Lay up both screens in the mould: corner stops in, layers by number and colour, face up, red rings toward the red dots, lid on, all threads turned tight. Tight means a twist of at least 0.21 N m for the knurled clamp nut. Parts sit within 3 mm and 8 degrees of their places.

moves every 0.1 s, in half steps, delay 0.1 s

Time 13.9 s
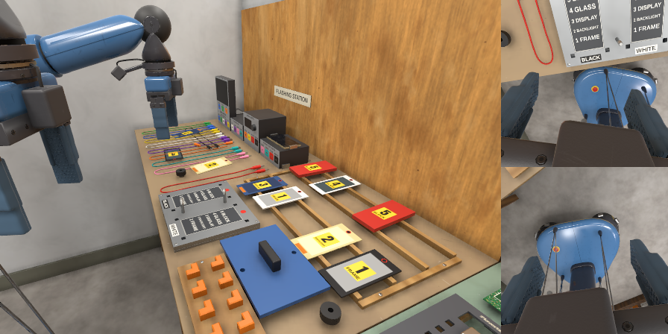C525 R444540318500600500506500400094e372505293 L451551418500600500506500400094e373503401

hold
B502502503
B506507510
B512514520
B517521531
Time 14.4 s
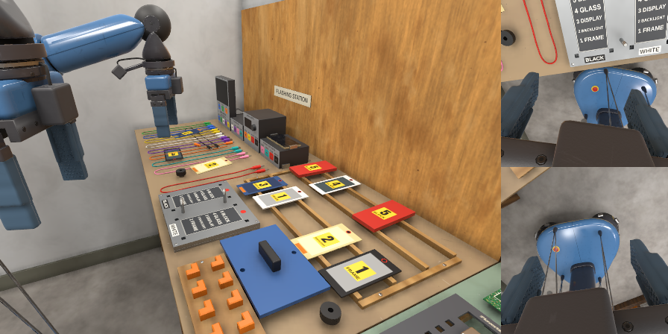C525 R445540320500600500507500400094e374505295 L450551420500600500507500400094e374503402

B522527540
B526532546
B530535551
B531537555
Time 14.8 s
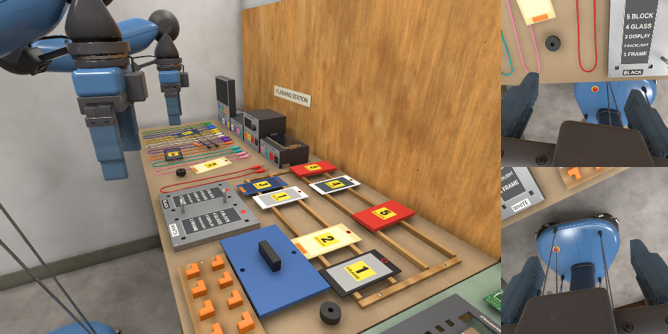C525 R455540346500600500518500402094e387505312 L449551446500600500518500402094e374503419

B531539558
B531539558
B530538556
B528535552
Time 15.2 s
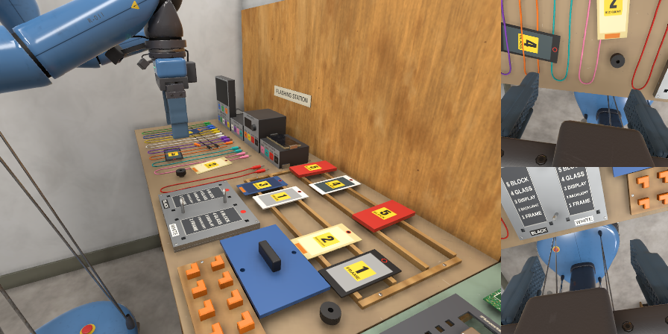C525 R466540392500600500537500407094e403505341 L439551488500600500537500407094e372503444

B525531546
B522526539
B517521531
B512514522
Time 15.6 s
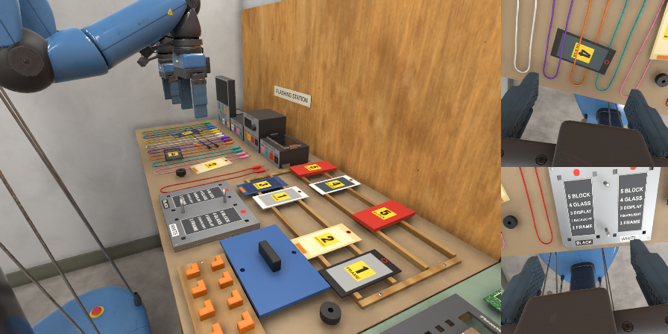C525 R467540424500600499550500413094e413505367 L428552516500600499550500413094e367503464

R498498493 B506507511
hold
hold
hold
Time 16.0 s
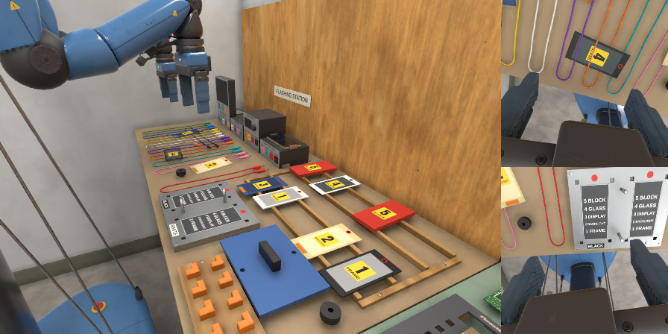C525 R466540431500600500552500415094e415505374 L425551522500600500552500415094e365503469

hold
hold
hold
R499502502 L499504502
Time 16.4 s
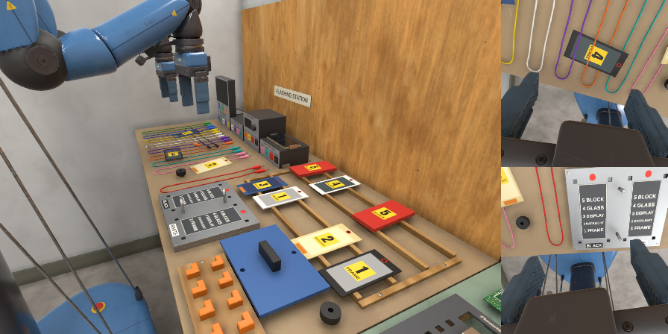C525 R466540430500600500552500415094e414505374 L425551521500600500552500415094e365503469

R499510497e500512500 L500510500e500512500
R499524497e500526500 L499522497e500526500
R501536498e500536500 L499534497e500538500
R502544501e500540500 L501544498e500540500
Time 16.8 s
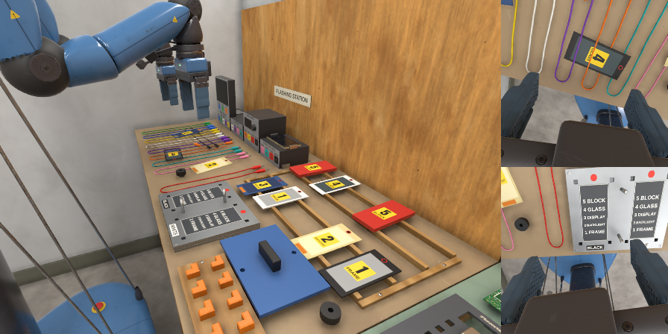C525 R466544430500600500552500415094e414508374 L425555521500600500552500415094e365506469

R500550500e499542497 L502552501e498542499
R499548502e499542497 L499550502e500542500
R500542500e500542500 L498542499e500542500
R498540499e500542500 L498538499e500542500
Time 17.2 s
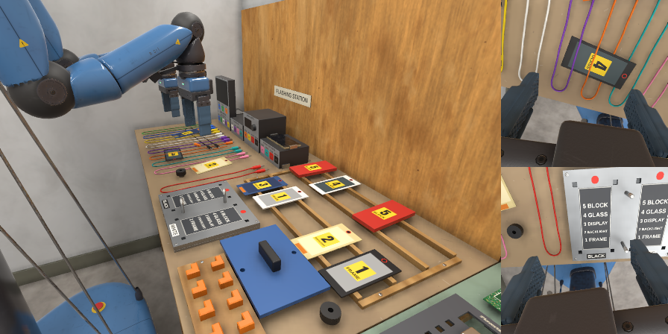C525 R466554430500600500552500415094e414517374 L425565521500600500552500415094e365515469

R498538499e500542500 L500538500e500540500
R500540500e500540500 L500538500e500540500
R500538500e500540500 L500538500e500540500
R500538500e500540500 L500538500e500540500
